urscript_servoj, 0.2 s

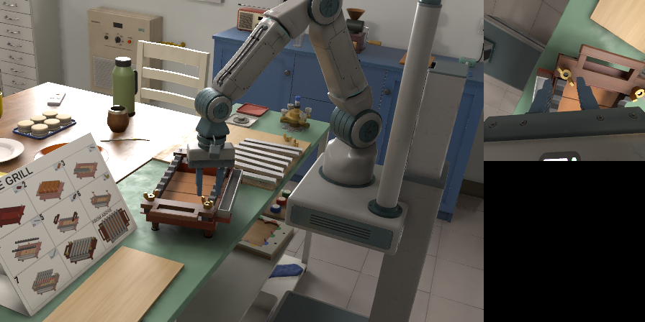R joints -50 24 4 113 -2 43 109, 333 363 162, 0 0 -100, 81 59 0, 36. Torso joints 501. Base. Camera -164 1429 802, 33 -84 -43, -92 -39 7
servoj([-0.8699, 0.4114, 0.0644, 1.9773, -0.0335, 0.7535, 1.8991])
rq_move(171)
set_torso([0.501])
set_base([0.000, 0.000, 0.0000])

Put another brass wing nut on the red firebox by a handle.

servoj([-0.8192, 0.3025, 0.0588, 2.0510, -0.0202, 0.7903, 1.8360])
set_base([0.000, 0.000, 0.0004])
